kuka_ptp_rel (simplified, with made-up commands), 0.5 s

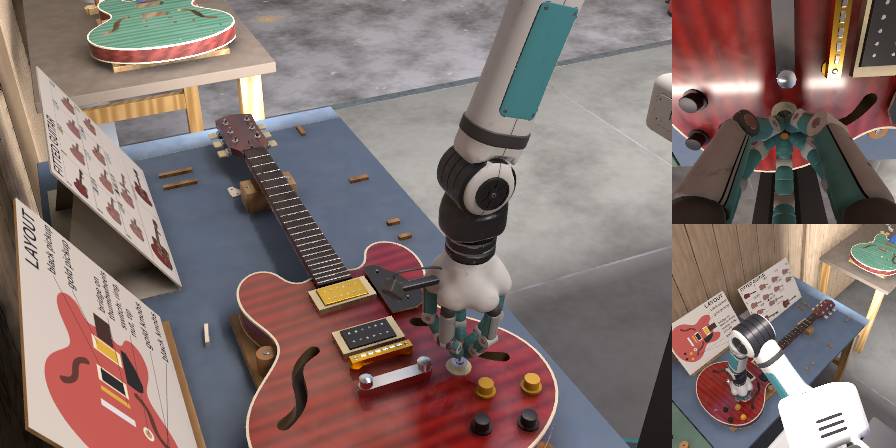R joints 1 41 121 0 18 146, 486 -9 107, 0 0 -100, -84 -54 0, 6, tips 0 -12 146, 12 -4 146, 7 9 147, -6 8 146, -10 -3 147. Torso joints 884. Base. Camera 886 626 802, -28 -78 -56, -93 36 -3

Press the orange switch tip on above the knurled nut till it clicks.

PTP_REL {A1 -0.01, A2 0.51, A3 -0.16, A4 0.01, A5 -0.35, A6 0.01}
GRIP(0.0)
SET_middle({middle_x 0.3, middle_y -0.9, middle_z -0.8})
SET_ring({ring_x -1.6, ring_y 0.4, ring_z 0.8})
